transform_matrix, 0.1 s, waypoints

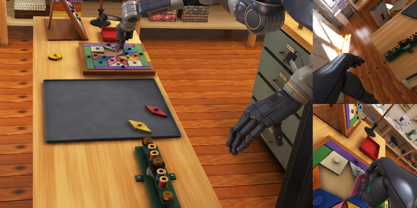R 459 -686 39, 0 -6 -100, -4 -100 6, 3, tips 18 34 106, 19 58 108, 7 45 66, -10 42 59, -21 40 53. L 335 347 252, 0 0 -100, -100 0 0, 96, tips 15 12 123, 21 -106 124, 4 -106 125, -13 -107 122, -28 -104 102. Base. Camera 812 1149 827, -25 -84 -49, -97 23 10
right matrix: 0.999 -0.043 -0.001 0.459 -0.043 -0.997 -0.063 -0.686 0.002 0.063 -0.998 0.039; gripper: 0.003; thumb: 0.018 0.034 0.106; index: 0.019 0.058 0.108; middle: 0.007 0.045 0.066; ring: -0.010 0.042 0.059; little: -0.021 0.040 0.053
left matrix: 0.001 -1.000 -0.003 0.335 -1.000 -0.001 -0.001 0.347 0.001 0.003 -1.000 0.252; gripper: 0.096; thumb: 0.015 0.012 0.123; index: 0.021 -0.106 0.124; middle: 0.004 -0.106 0.125; ring: -0.013 -0.107 0.122; little: -0.028 -0.104 0.102
base: 0.000 0.000 0.000

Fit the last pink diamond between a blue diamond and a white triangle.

right matrix: 0.999 -0.043 -0.001 0.460 -0.043 -0.997 -0.063 -0.685 0.001 0.063 -0.998 0.032; gripper: 0.001; thumb: 0.018 0.035 0.105; index: 0.019 0.054 0.106; ring: -0.010 0.041 0.059
left matrix: 0.001 -1.000 -0.002 0.335 -1.000 -0.001 -0.002 0.347 0.002 0.002 -1.000 0.251
